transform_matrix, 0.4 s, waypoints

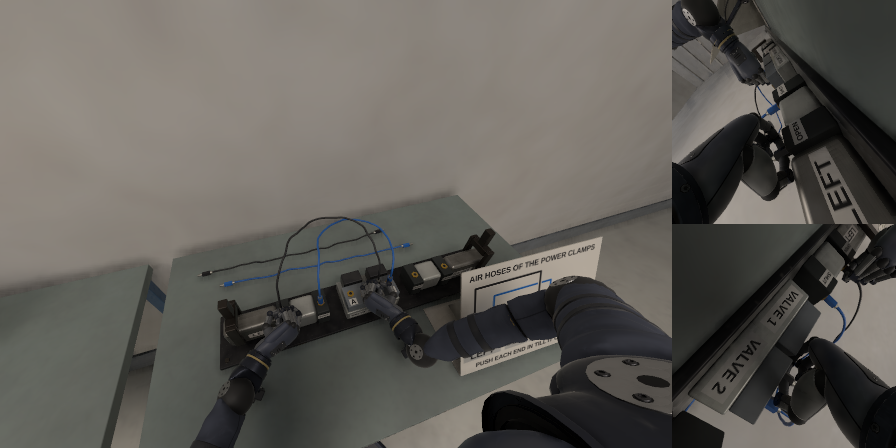R 482 -251 102, 92 -39 -1, 39 92 -6, 2, tips 17 35 105, 19 58 108, 7 45 62, -10 43 56, -22 42 51. L 473 34 102, 100 -6 -7, 5 100 -5, 2, tips 17 -34 106, 18 -57 108, 7 -46 62, -10 -43 56, -22 -42 51. Base. Camera 130 -23 744, 68 -19 -71, -27 -96 0
right matrix: -0.030 0.388 0.921 0.482 -0.047 0.920 -0.389 -0.251 -0.998 -0.055 -0.010 0.102; gripper: 0.002; thumb: 0.017 0.035 0.105; index: 0.019 0.058 0.108; middle: 0.007 0.045 0.062; ring: -0.010 0.043 0.056; little: -0.022 0.042 0.051
left matrix: -0.072 0.053 0.996 0.473 -0.051 0.997 -0.057 0.034 -0.996 -0.055 -0.069 0.102; gripper: 0.002; thumb: 0.017 -0.034 0.106; index: 0.018 -0.057 0.108; middle: 0.007 -0.046 0.062; ring: -0.010 -0.043 0.056; little: -0.022 -0.042 0.051
base: 0.000 0.000 0.000

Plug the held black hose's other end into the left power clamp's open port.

right matrix: -0.023 0.391 0.920 0.482 -0.046 0.919 -0.391 -0.251 -0.999 -0.051 -0.004 0.105; gripper: 0.000; thumb: 0.018 0.042 0.102; index: 0.020 0.049 0.103; middle: 0.007 0.045 0.063; ring: -0.011 0.043 0.056; little: -0.021 0.041 0.051
left matrix: -0.075 0.059 0.995 0.473 -0.056 0.996 -0.064 0.036 -0.996 -0.060 -0.071 0.104; gripper: 0.000; thumb: 0.018 -0.042 0.102; index: 0.020 -0.049 0.103; ring: -0.011 -0.043 0.056
base: 0.000 0.000 -0.001
